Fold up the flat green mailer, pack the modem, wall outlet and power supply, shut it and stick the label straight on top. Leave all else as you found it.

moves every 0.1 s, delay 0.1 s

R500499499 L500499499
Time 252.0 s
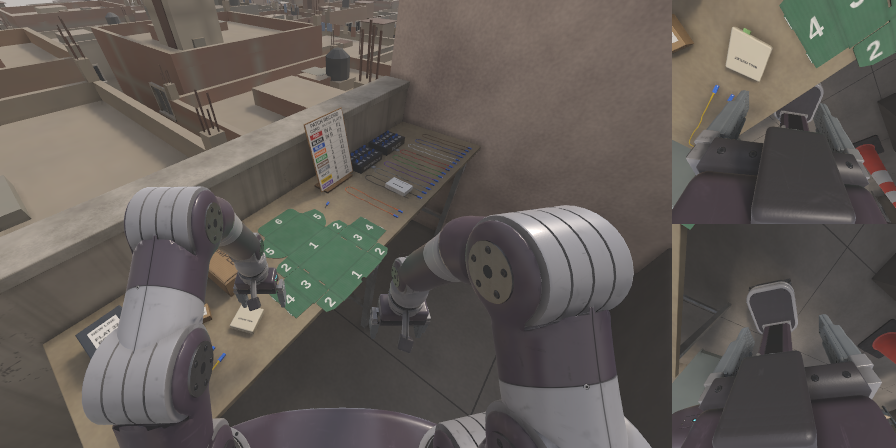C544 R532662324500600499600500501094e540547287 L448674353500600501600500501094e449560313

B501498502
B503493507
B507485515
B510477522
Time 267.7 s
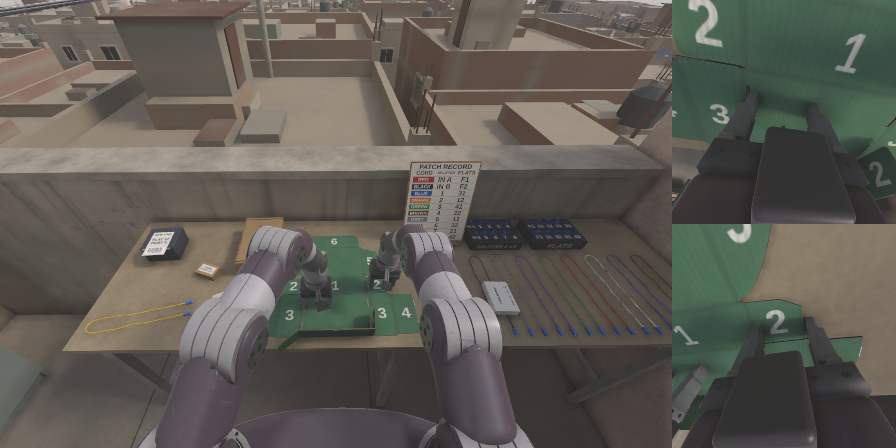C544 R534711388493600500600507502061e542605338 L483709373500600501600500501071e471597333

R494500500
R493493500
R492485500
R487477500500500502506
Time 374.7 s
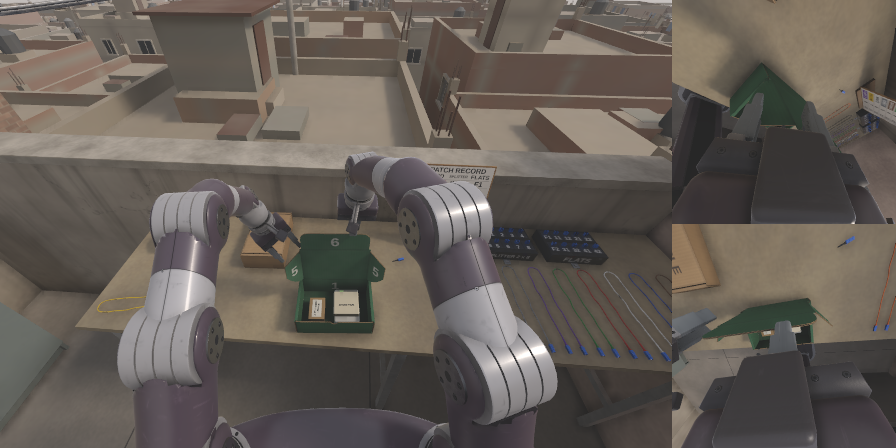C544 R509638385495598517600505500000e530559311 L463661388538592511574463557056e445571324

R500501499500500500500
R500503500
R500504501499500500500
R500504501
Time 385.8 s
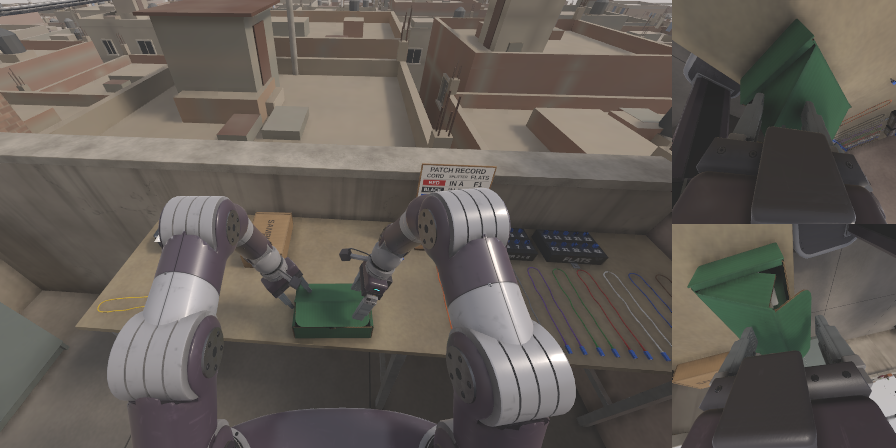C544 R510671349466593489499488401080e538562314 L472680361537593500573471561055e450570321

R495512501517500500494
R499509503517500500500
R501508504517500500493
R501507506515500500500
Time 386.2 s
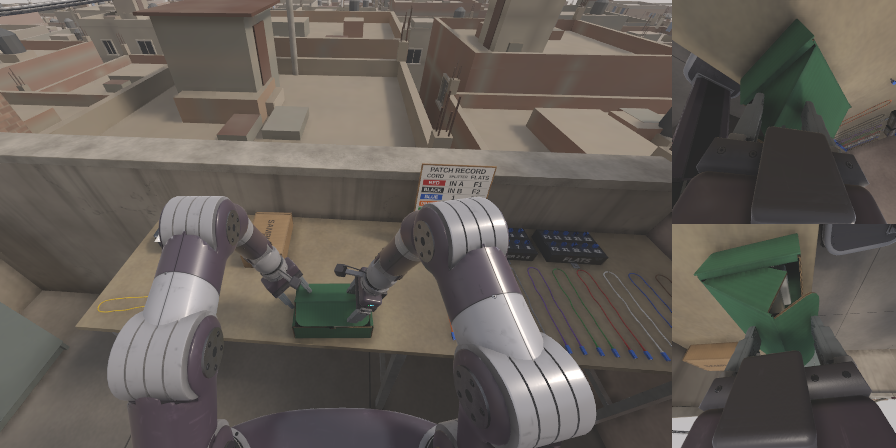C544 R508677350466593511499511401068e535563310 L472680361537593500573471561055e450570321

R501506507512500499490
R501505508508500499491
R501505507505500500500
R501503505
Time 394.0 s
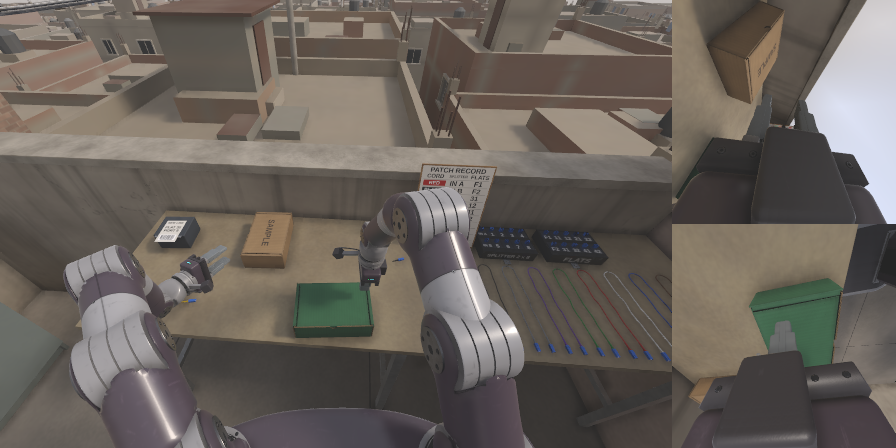C544 R518680367495600500502500400000e532569323 L410668394545518587499402521035e403597318

B502514499
B503525497
B504534497
B505543496
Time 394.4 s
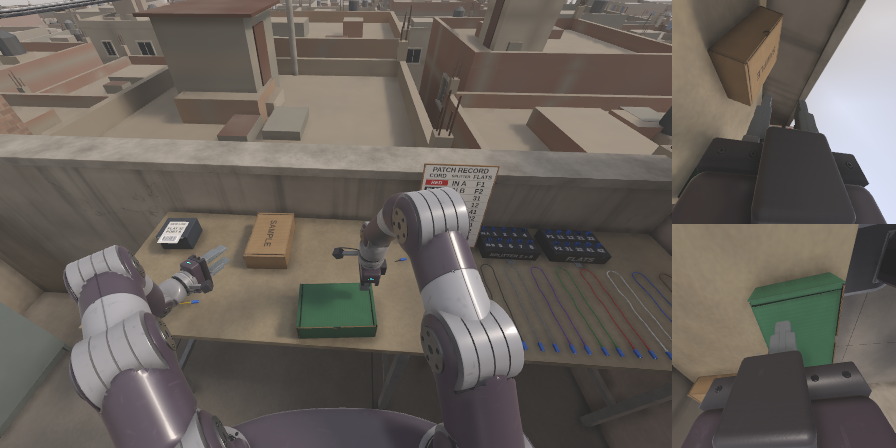C544 R517680367494600500502500400000e530569323 L409668394545518587499402521035e401597318

B506551496
B507557495
B508562494
B509566494
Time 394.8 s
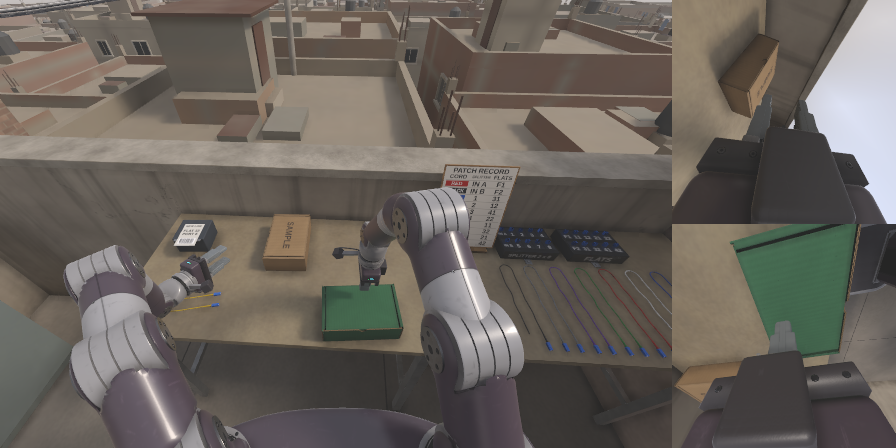C544 R518680367495600500502500400000e531569323 L410668394545518587499402521035e403597318

B509567494
B509567494
B509566494
B508563494
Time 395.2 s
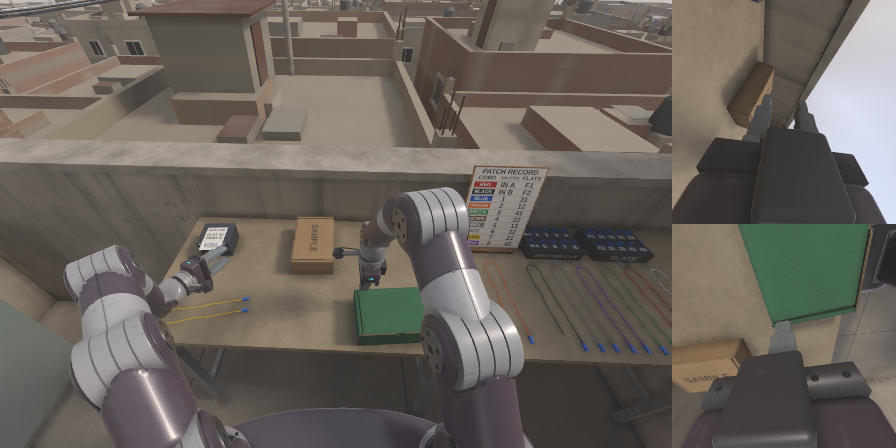C544 R519680367495600500502500400000e532569323 L411668394545518587499402521035e404597318

B507558495
B506552496
B506545496
B505537497
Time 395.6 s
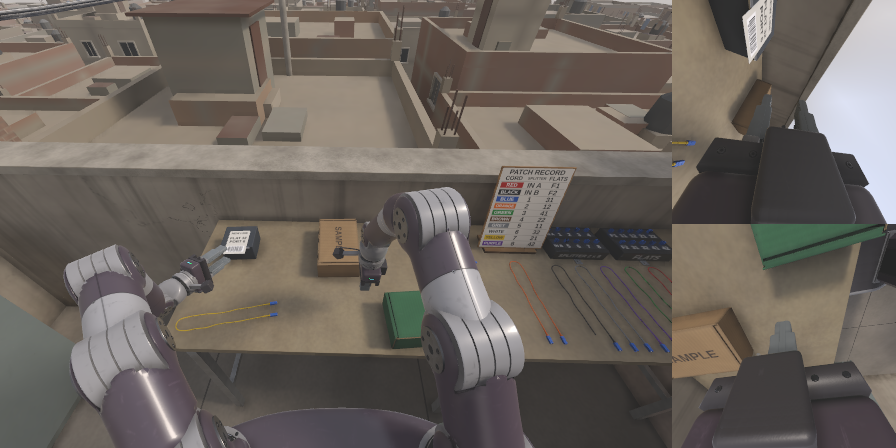C544 R519680367495600500502500400000e533569323 L411668394545518587499402521035e404596318

B504527497
B502517498
hold
hold
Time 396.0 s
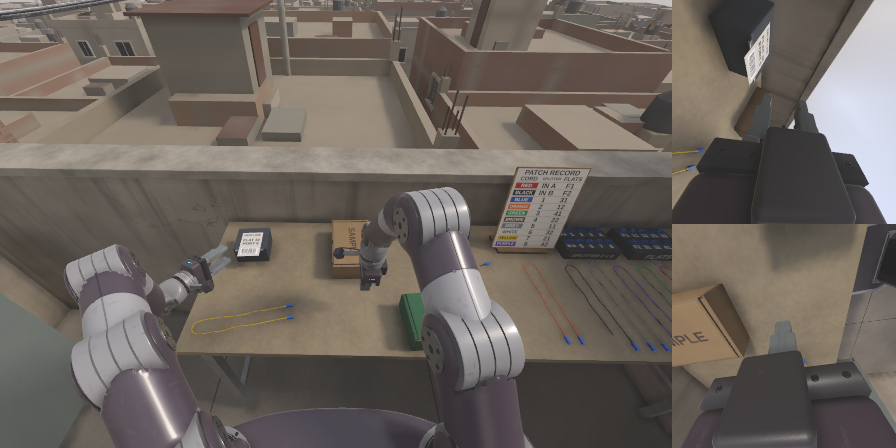C544 R520680367495600500502500400000e534569323 L412669394545518587499402521035e405596318

hold
hold
hold
hold
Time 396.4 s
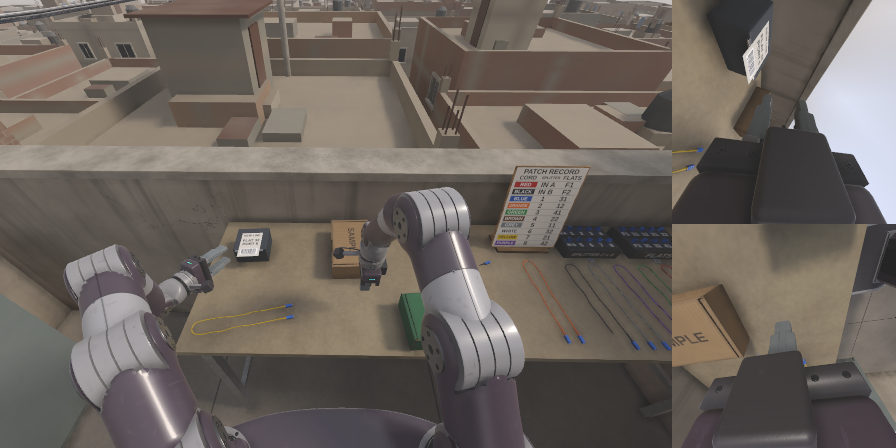C544 R518680367495600500502500400000e531569323 L410668394545518587499402521035e403597318

hold
hold
hold
L502504502
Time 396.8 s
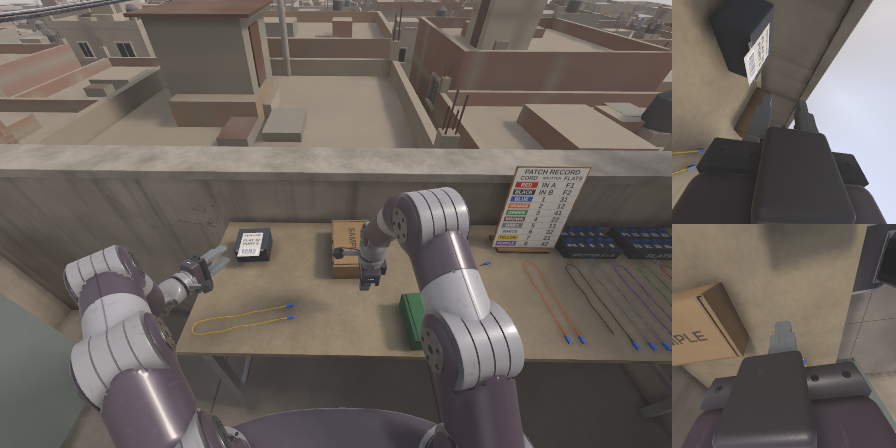C544 R518680367495600500502500400000e532569323 L410668394545518587499402521035e403597318

L503512506
L506521510
L508526512
L509530514500501500500
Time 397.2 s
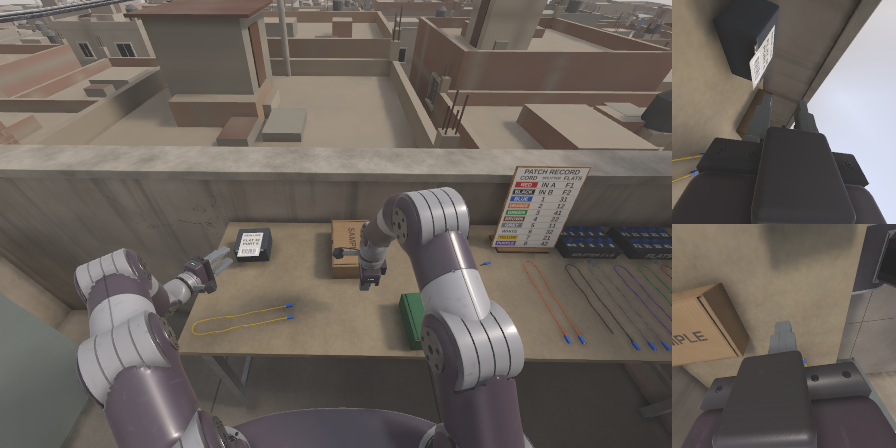C544 R518680367495600500502500400000e532569323 L412673396545518587499402521035e404602320

L509531515
L508525514
L508518513
L508510514
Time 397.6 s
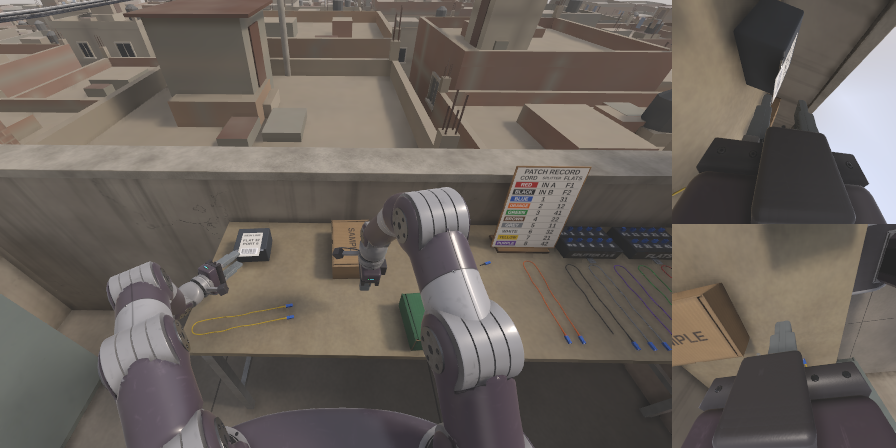C544 R518680367495600500502500400000e532569323 L415686403547518587499402521035e407616324

L509505515
L509502514
L508500512
L505498507
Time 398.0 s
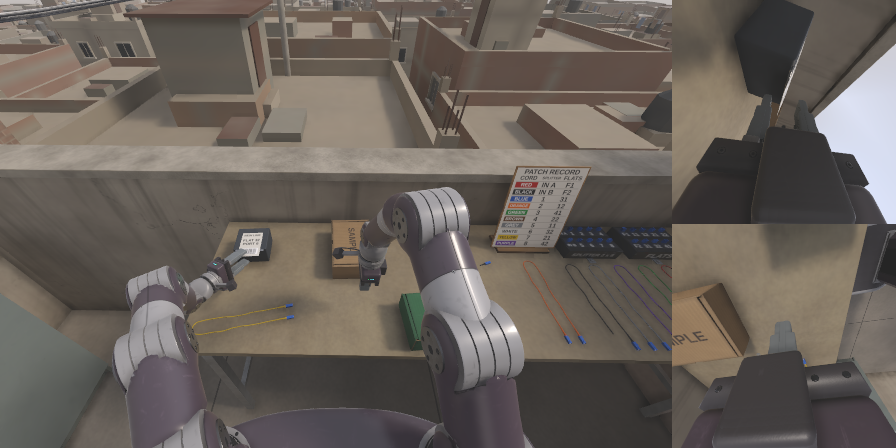C544 R518680367495600500502500400000e532569323 L418689409547518587499402521035e410621326

hold
L501499499
L501499499500500501465
hold
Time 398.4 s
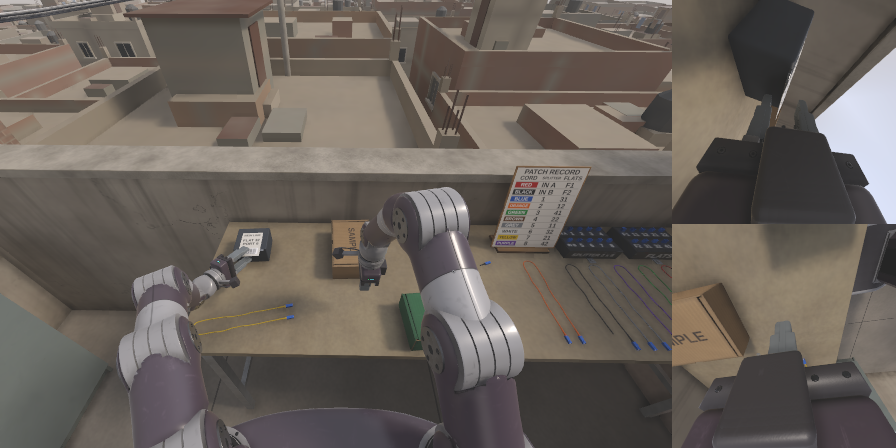C544 R518680367495600500502500400000e532569323 L419689411546518587499402521035e411622327

hold
hold
hold
hold
L501493499
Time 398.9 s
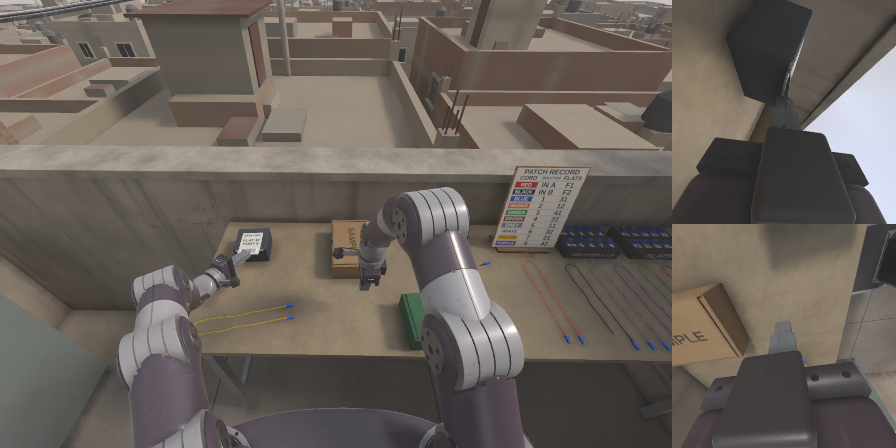C544 R518680367495600500502500400000e532569323 L419689412546518587500402520000e411622327

L502484499
L504474496499500500500
L507470490498500500500
L513465481497500500500
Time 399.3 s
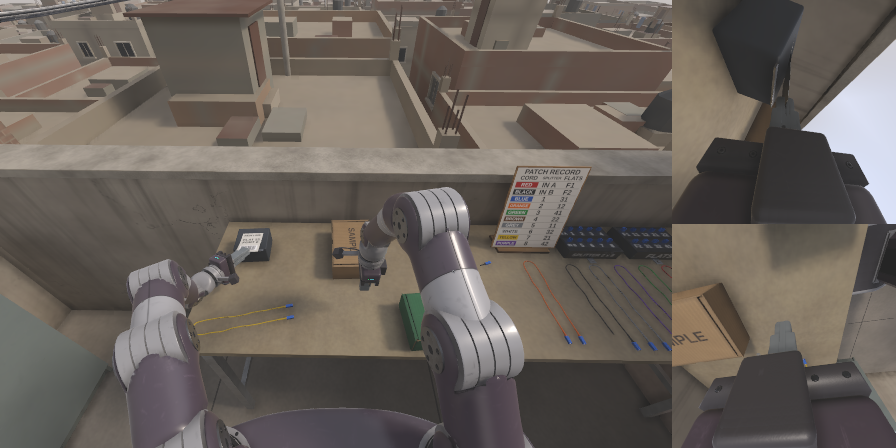C544 R518680367495600500502500400000e532569323 L420684411546519587499402521000e412615327

L520464473495501500500
L531471468495501500500
L540482467497501499500
L545491468498502499500
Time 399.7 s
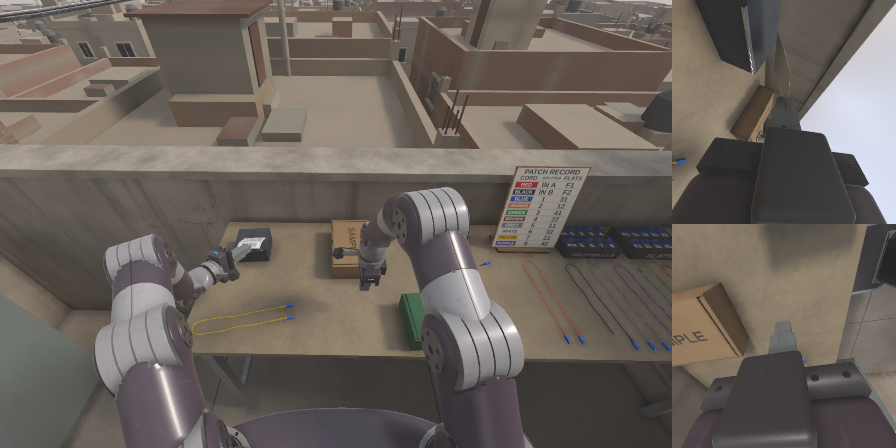C544 R518680367495600500502500400000e532569323 L427670401546524586499404527000e415595325

L548496469498502500500
L549498469
L549498469499502500500
L549498469499502500500
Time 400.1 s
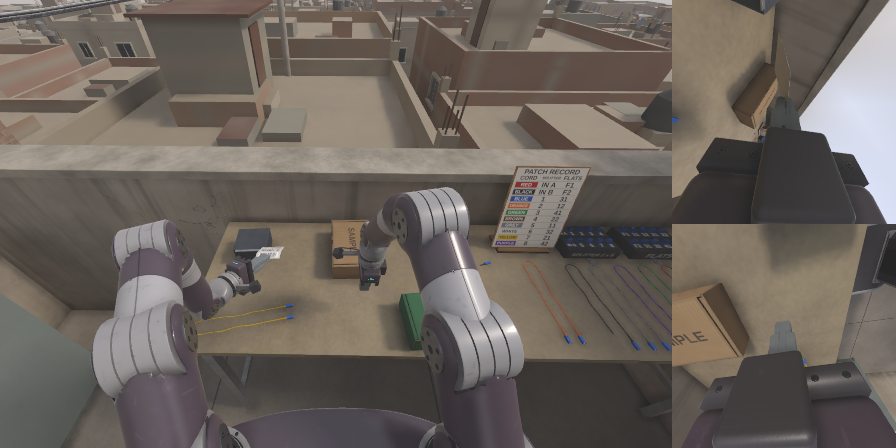C544 R518680367495600500502500400000e532569323 L446669388546526585499405530000e425587325

L548498469498502500500
L548499469
L548499469499501500500
L547499470499501500500
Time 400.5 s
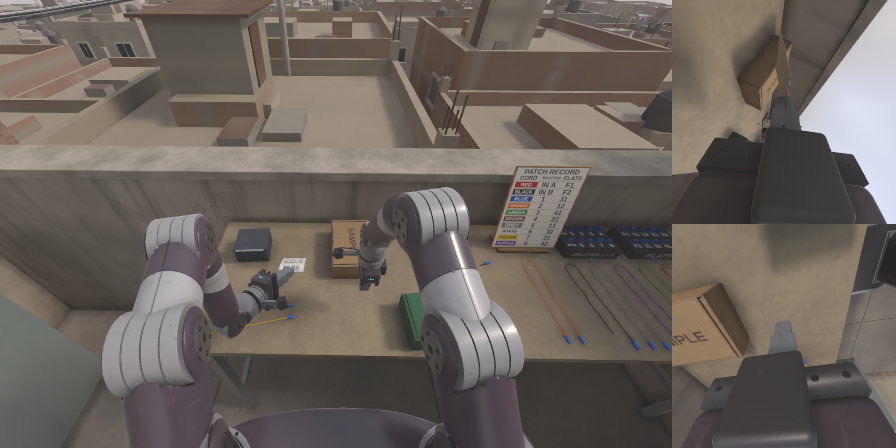C544 R518680367495600500502500400000e532569323 L466668376548528583500405532000e439584325

L547499471499501500500
L546501474
L543502479
L533502485500501500500
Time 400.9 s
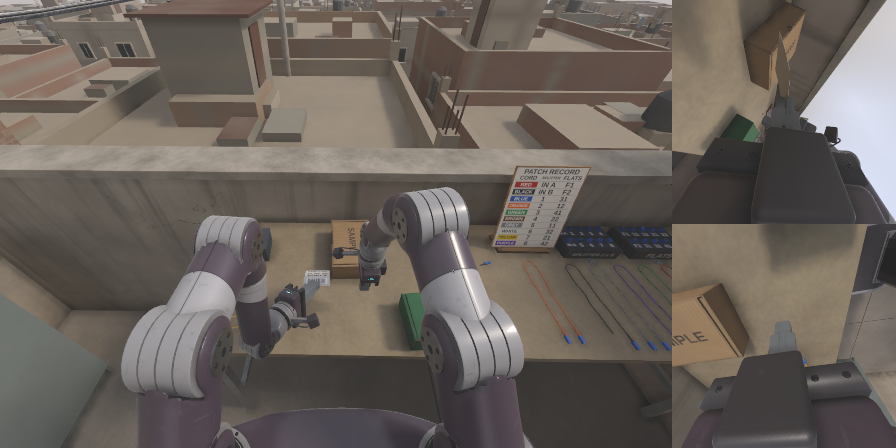C544 R518680367495600500502500400000e531569323 L486668364548530582500406534000e459584324

L522501490
L511501494
hold
L500499499
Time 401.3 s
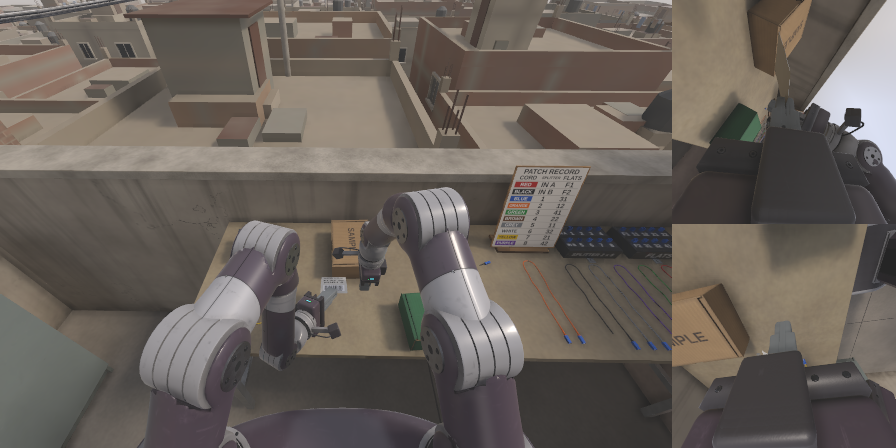C544 R518680367495600500502500400000e531569323 L496669360549530582500406534000e471585322

hold
hold
hold
hold
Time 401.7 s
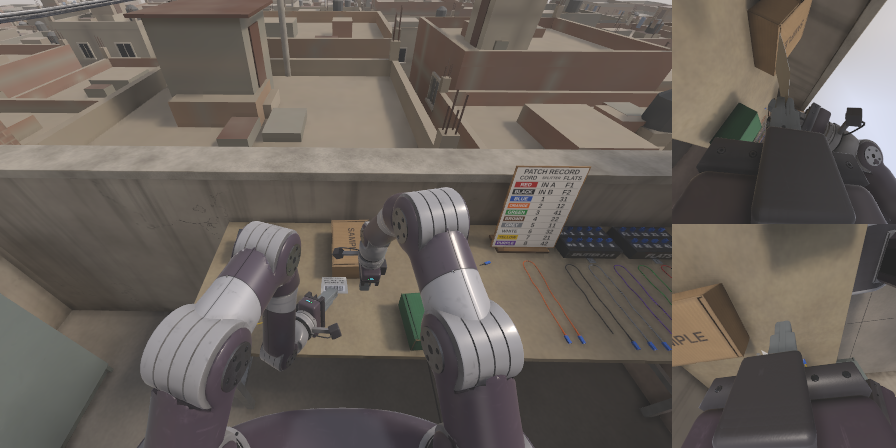C544 R518680367495600500502500400000e531569323 L496669360549530582500406534000e471585322

hold
L499499500
hold
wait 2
B500498500
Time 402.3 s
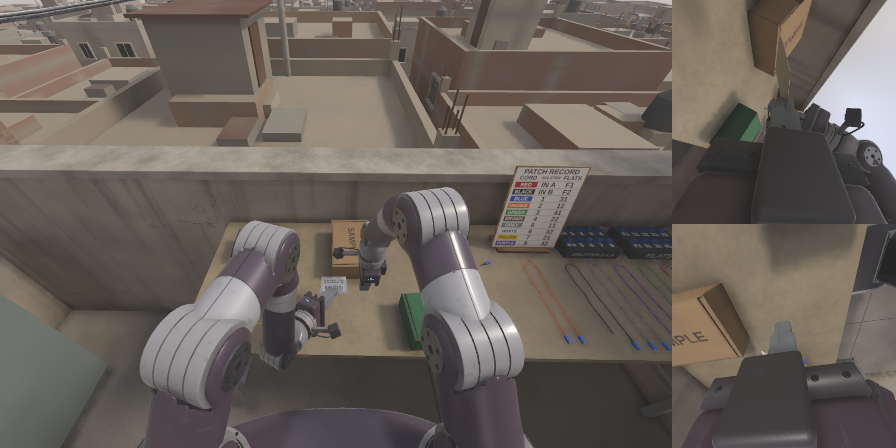C544 R518680367495600500502500400000e531569323 L496669360549530582500406534000e471585322

B499491501
B497480503
L503499498500500500500 B495469504
B494459504
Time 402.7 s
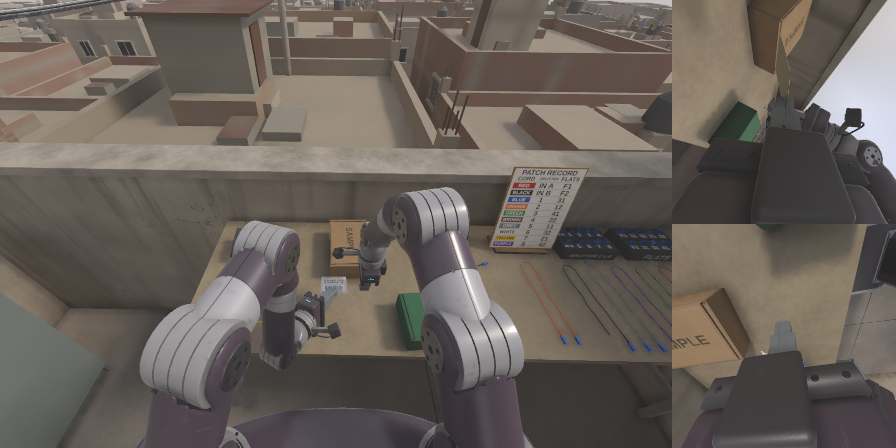C544 R519680367495600500502500400000e532569323 L497669360549529582500406534000e471585322

B493451505
B492444506
B491438507
B491434508
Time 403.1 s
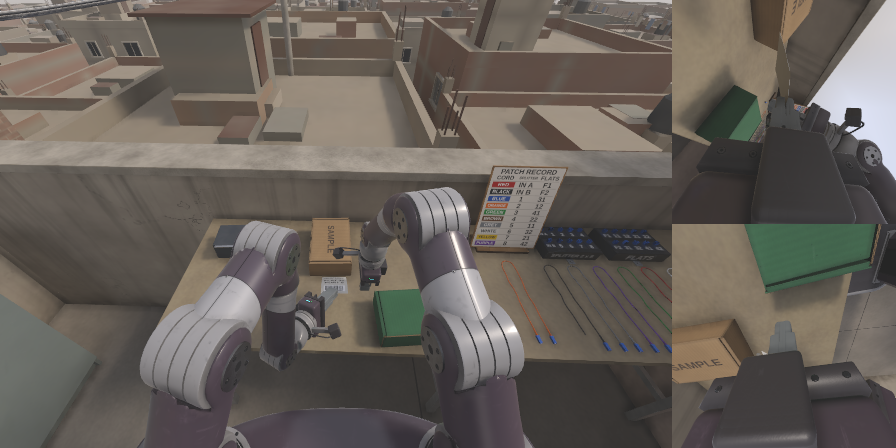C544 R519680367495600500502500400000e529569323 L497669360549530582500406534000e468585322

B491432508
B490431508
B490433507
B491435507
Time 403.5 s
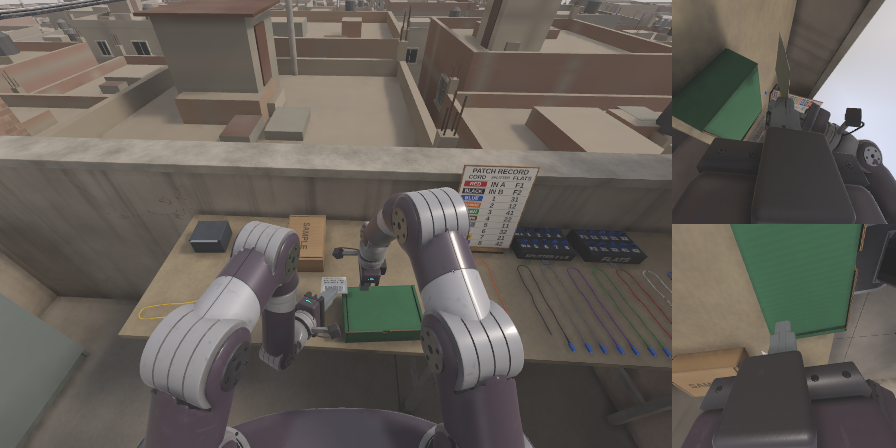C544 R518680367495600500502500400000e528569324 L496669360549530582500406534000e467585322

B492440507
B493446506
B493454505
B494463504
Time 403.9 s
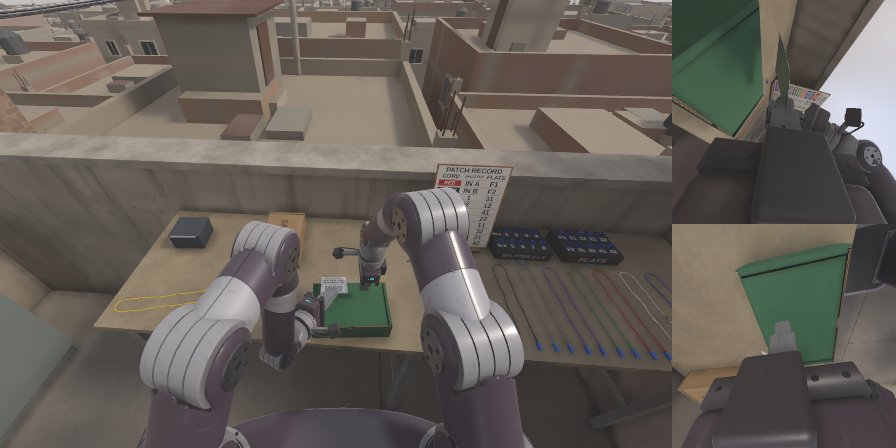C544 R518680367494600500502500400000e528569324 L496669360549530582500406534000e467585322

B496472503
B498483502
hold
hold
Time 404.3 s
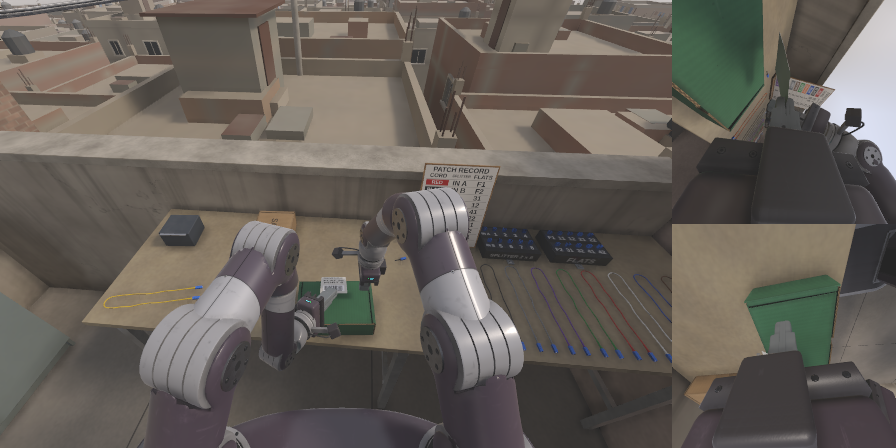C544 R517680367494600500502500400000e529569324 L495669360549530582500406534000e469585322

hold
hold
hold
hold
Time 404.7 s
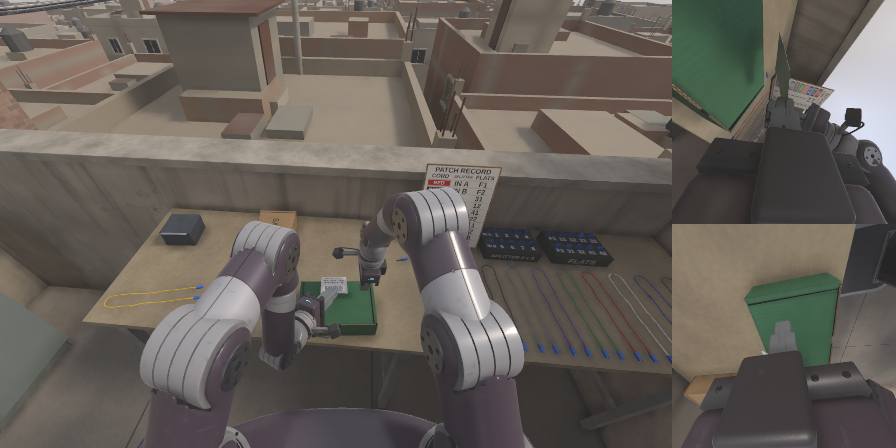C544 R518680367495600500502500400000e532569323 L497669360549530582500406534000e471585322

hold
hold
L500500499
L502505496
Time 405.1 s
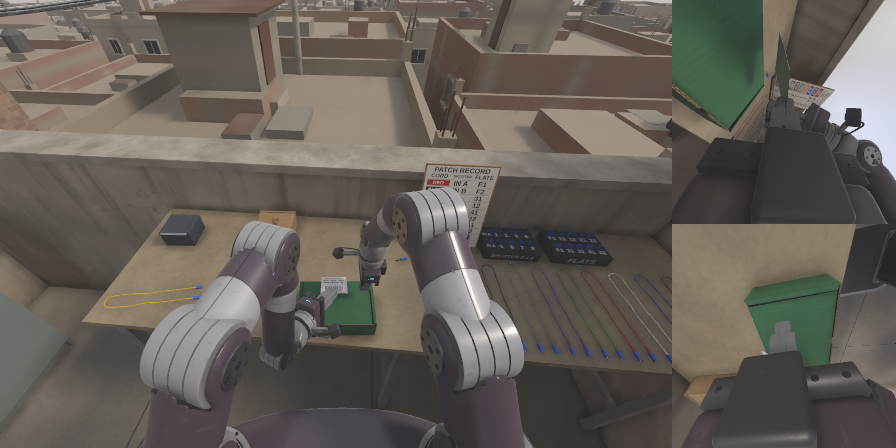C544 R518680367495600500502500400000e531569323 L496669360549530582500406534000e471585322

L505512493
L505516493
L503519494
L501518494
